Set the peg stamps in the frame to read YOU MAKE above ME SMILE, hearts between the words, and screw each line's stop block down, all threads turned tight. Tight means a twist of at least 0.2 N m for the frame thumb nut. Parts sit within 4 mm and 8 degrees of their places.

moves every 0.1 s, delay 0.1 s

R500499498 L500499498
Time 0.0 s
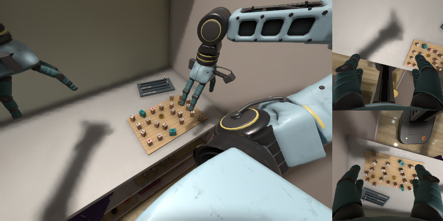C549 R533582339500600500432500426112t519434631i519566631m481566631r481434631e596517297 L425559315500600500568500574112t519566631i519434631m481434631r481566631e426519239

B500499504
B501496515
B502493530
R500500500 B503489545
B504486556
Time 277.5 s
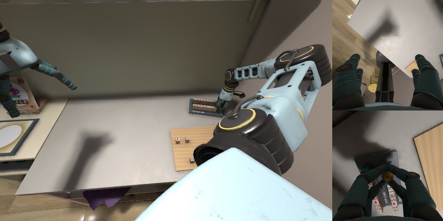C549 R587647386500600500448500415000t518493632i519506632m481507632r481493631e590546324 L424558315500600500568500574112t519566631i519434631m481434631r481566631e426518239

R500499498500574500500t500511495i500487493m500485492r500512494
R500499499500574500500t500511495i500486493m500485492r500513494
R500499498500575500500
R500499498500575500500r500512494
R500498498500575500500
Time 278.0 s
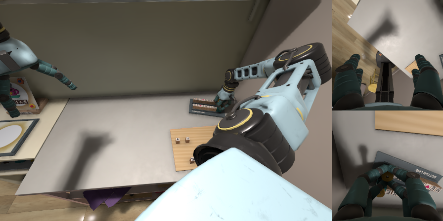C549 R587648386500600500400500501000t518495631i519506631m481505631r481494631e590546325 L424558315500600500568500574112t519566631i519434631m481434631r481566631e426518239

R500498498500575500500
R500498498500575500500
R500498498500575500500
R500499498500575500500
R500498498500575500500e500503501
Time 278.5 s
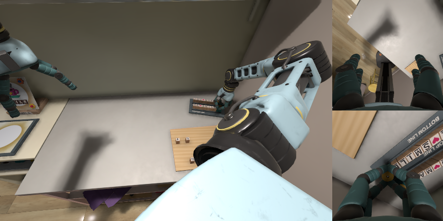C549 R587647386500600500451500587000t518495631i519506631m481505631r481494631e589545325 L424558314500600500568500574112t519566631i519434631m481434631r481566631e426518239

R500498498500575500500
R500498498501575500500
R500498498501575500500
R500498498500575500500
R500498498500575500500
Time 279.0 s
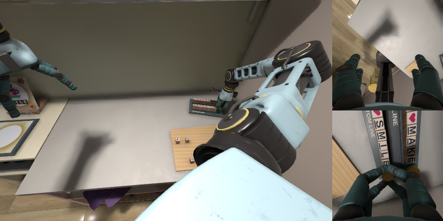C549 R587648386500600500551500586000t519495631i519506631m481505631r481494631e589545325 L424558314500600500568500574112t519566631i519434631m481434631r481566631e426518239

R500499498500575500500
R500498498500575499500
R500498498500575500500
R500498498500575500500
R500498498501575500500
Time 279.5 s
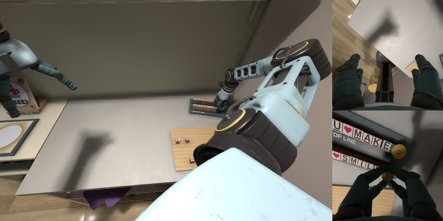C549 R587648386500600500600500499000t519495631i519506631m481505631r481494631e588544326 L424558314500600500568500574112t519566631i519434631m481434631r481566631e426518239

R500498498500574499500
R500498498500574499500
R500498498500575500500
R500498498501571500500m500486493
R500498498501553500500t500505497i500492496m500491495r500507496
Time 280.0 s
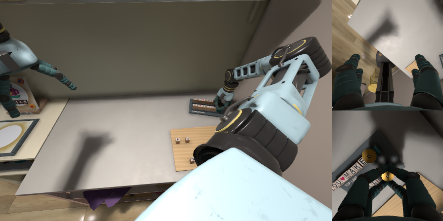C549 R587648386500600500550500414000t519495631i519506631m481505631r481494631e587543326 L424558314500600500568500574112t519566631i519434631m481434631r481566631e426518239

Rt500497499i500501499m500501498r500498499
R500498498500513500500t500492500i500508500m500508500r500493501
Rt500493500i500509500m500508500r500493501
Rm500507501r500493501
Rm500504500r500496500
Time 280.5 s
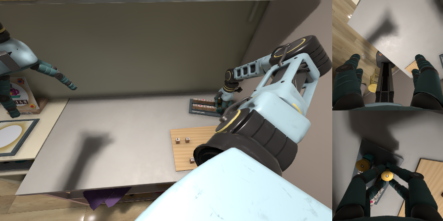C549 R587647386500600500526500403010t519486631i519513631m481513631r481487631e587543327 L424558315500600500568500574112t519566631i519434631m481434631r481566631e426518239

Rt500499500
hold
R500499499500489500500
R500499499500468500500
R500499499500449500500
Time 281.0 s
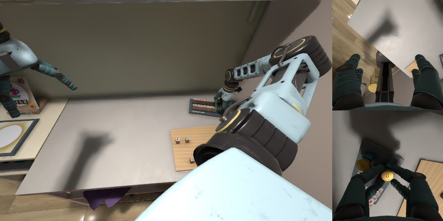C549 R587648386500600500537500407013t519486631i519515631m481515631r481485631e587543327 L424558315500600500568500574112t519566631i519434631m481434631r481566631e426518239

R500499498500437500500r500501500
R500499498500433500500
R500499498500431500500
R500499499500431500500
R500499499500431500500
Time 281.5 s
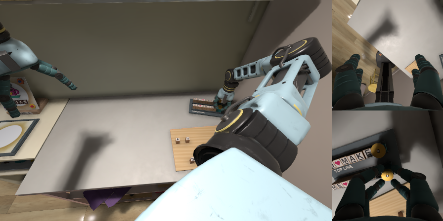C549 R587648386500600500596500472013t519486631i519515631m481515631r481486631e588544326 L424558315500600500568500574112t519566631i519434631m481434631r481566631e426518239

R500499498500431500500
R500499498500430500500
R500499498500430500500
R500499498500430500500
R500499499500431501500
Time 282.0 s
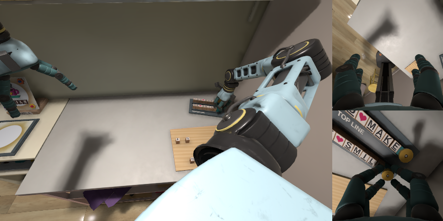C549 R587648386500600500577500564013t519486631i519515631m481515631r481486631e589544326 L424558315500600500568500574112t519566631i519434631m481434631r481566631e426518239

R500499499500431500500
R500499499500431500500
R500499498500430500500
R500499498500430500500
R499499499500431500500
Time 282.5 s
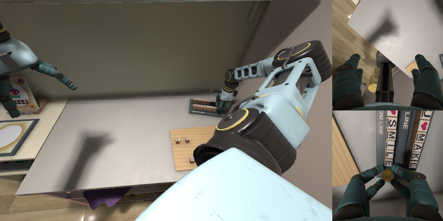C549 R587648386500600500491500600013t519486631i519515631m481515631r481486631e589545325 L424558315500600500568500574112t519566631i519434631m481434631r481566631e426518239

R500499499500442500500t500505500i500496500m500495500r500505500
R500500499500460500500
Rt500506500i500496500m500495500r500505500
R500500499500493500500t500506500i500496500m500495500r500505500
R500499498500512500500t500505500i500496500m500495500r500505500
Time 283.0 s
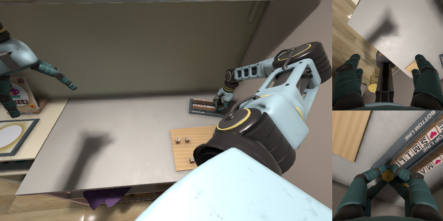C549 R587648386500600500441500581002t519492631i519510631m481509631r481492631e590545325 L424558315500600500568500574112t519566631i519434631m481434631r481566631e426518239

R500499498500534500500i500496500m500495500r500504500
R499499498500552500500i500496500r500501500
R499499499500563500500t500503499i500498499m500497499r500502499
R500499498500567500500t500506497i500493497m500492496r500508497
R500499499500568500500t500510495i500489494m500487493r500513494
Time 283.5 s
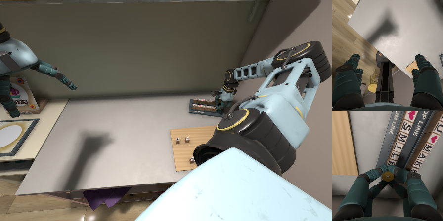C549 R587648386500600500503500600000t519495632i519508631m481507632r481494631e589545325 L424558315500600500568500574112t519566631i519434631m481434631r481566631e426518239

R500499499500569500500t500510495i500487494m500485493r500514493
R500499499501569500500
R500498498501569500500
R500498498501569500500
R500498498500569500500
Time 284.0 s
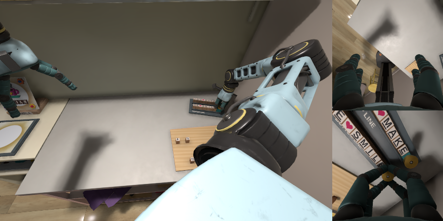C549 R587648386500600500584500555000t519495631i519507631m481507631r481495631e589544326 L424558315500600500568500574112t519566631i519434631m481434631r481566631e426518239

R500498498500569500500
R500498498500569500500
R500498498500569500500
R500498498500569500500
R500498498500569500500
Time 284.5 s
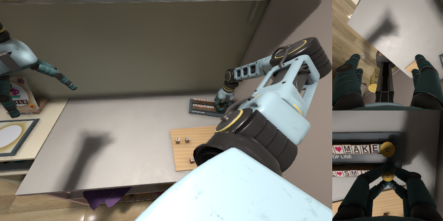C549 R587648386500600500593500463000t519495631i519507631m481506631r481495631e588544326 L424558314500600500568500574112t519566631i519434631m481434631r481566631e426518239

R500498498500569500500
R500498498500569499500
R500498498500558499500t500508496i500490495m500488494r500511494
R500498498500538500500t500501499i500497498m500496497r500503498
Rt499493500i500505500m500505499r500494500e501504500
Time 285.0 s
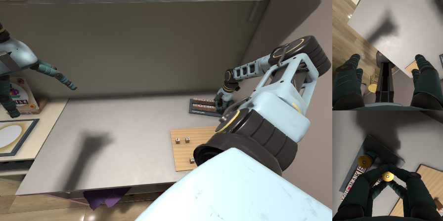C549 R587648386500600500533500406000t519494631i519507630m481507631r481495631e587543327 L424558314500600500568500574112t519566631i519434631m481434631r481566631e426518239

R500498498501508500500t499491500i500508501m500508500r500491501
Rr500492500
Rt500496500i500506501r500494500
R500500499500500500500i500502500
Rr500499500
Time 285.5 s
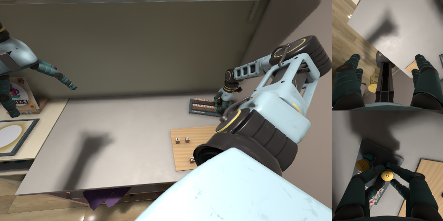C549 R587648386500600500527500404013t518486631i519515631m481514631r481486631e587543327 L424558315500600500568500574112t519566631i519434631m481434631r481566631e426518239

hold
R500499498500496500500t500494500i500506500m500506500r500494500
R500498498500477500500t500491500i500509500m500509500r500491500
R500498498500454500500
R500499499500437500500
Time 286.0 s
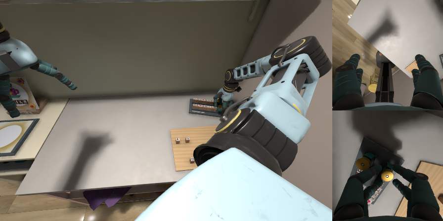C549 R587648386500600500546500411027t518478631i519522631m481522631r481478631e588543327 L424558315500600500568500574112t519566631i519434631m481434631r481566631e426518239

R500499499500429500500
R500499499500427500500
R500499499500426500500
R500499498500425500500
R500499498500425500500
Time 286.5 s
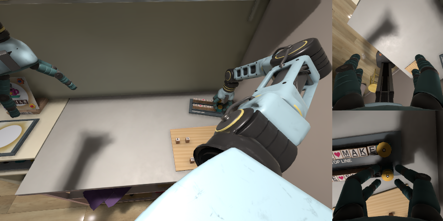C549 R587648386500600500600500492031t518476631i519523631m481523631r481476631e588544326 L424558315500600500568500574112t519566631i519434631m481434631r481566631e426518239

R500499498500425500500
R500499498500426500500
R500499498500425500500
R500499499500425500500
R500499499500425500500
